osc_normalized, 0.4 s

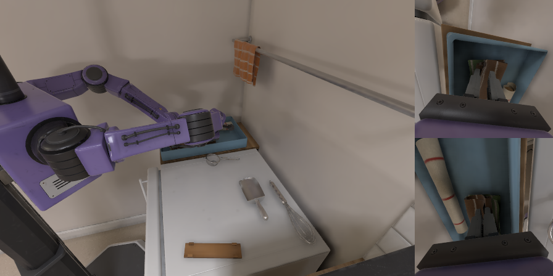R 668 -188 55, 34 39 -86, -56 -65 -52, 8. L 522 -59 55, 30 34 -89, 58 68 45, 20. Base. Camera -17 -691 644, 65 50 -57, 59 -80 -2

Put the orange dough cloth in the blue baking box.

[-0.023, -0.029, 0.049, 0.000, 0.000, 0.000, 0.65, -0.019, -0.021, 0.057, 0.000, 0.000, 0.000, 0.50, 0.000, 0.000, 0.000]
